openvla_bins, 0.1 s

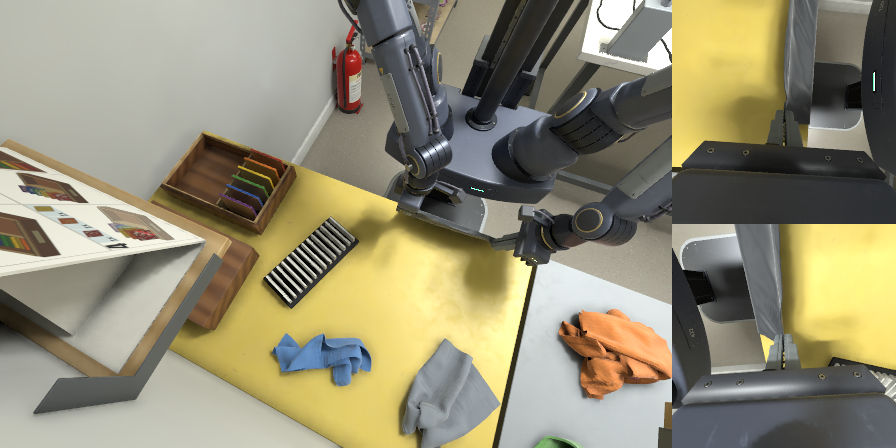R 185 -37 801, 5 41 91, -43 83 -35, 2. L 389 49 753, -35 21 91, 44 -83 36, 2. Base. Camera 801, -4 -42 -91

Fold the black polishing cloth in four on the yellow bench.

126 134 128 128 128 128 0 125 134 128 128 128 128 0 128 128 128
